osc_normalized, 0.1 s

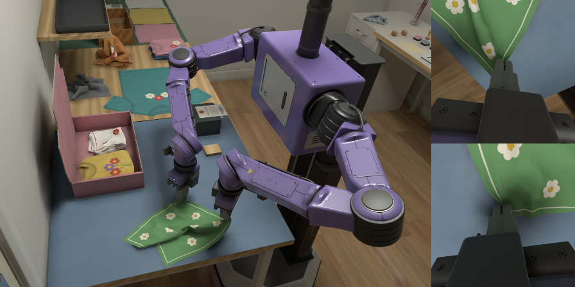R 436 78 13, 8 6 -99, 82 57 10, 2. L 343 224 79, -3 -11 -99, -66 -75 10, 1. Base. Camera 631 825 896, -28 -71 -64, -95 31 7

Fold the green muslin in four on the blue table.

[-0.003, -0.001, 0.019, -0.008, 0.012, -0.013, 1.00, 0.000, 0.000, 0.000, 0.000, 0.000, 0.000, 1.00, 0.000, 0.000, 0.000]
